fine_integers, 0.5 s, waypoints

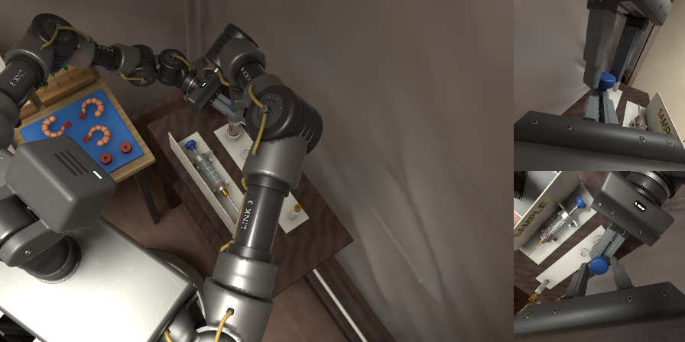R 581 31 186, 0 0 -100, 72 70 0, 40. L 581 31 145, 1 -99 -10, -100 -1 0, 5. Base. Camera 70 -240 1248, 35 12 -93, 55 -83 10
58113,3092,18640,12243,28907,21,3974,58084,3090,14537,12915,-12817,11637,498,0,0,0

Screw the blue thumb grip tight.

58109,3082,18587,7507,30488,0,3974,58085,3091,14520,12888,-12826,11632,0,0,1,-2
